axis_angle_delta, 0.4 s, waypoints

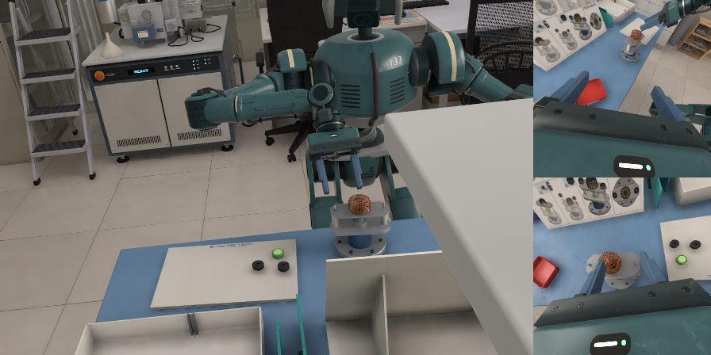R 520 -160 152, 73 5 -68, 5 -100 -2, 60. L 463 206 205, 32 -83 -46, -94 -34 -4, 110. Camera 1476 -317 719, -88 0 -48, 6 99 -10

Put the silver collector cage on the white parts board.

right position: -0.9 2.8 -0.1; rotation: 0.03 -1.00 0.08 6.4
left position: 0.0 0.0 0.0
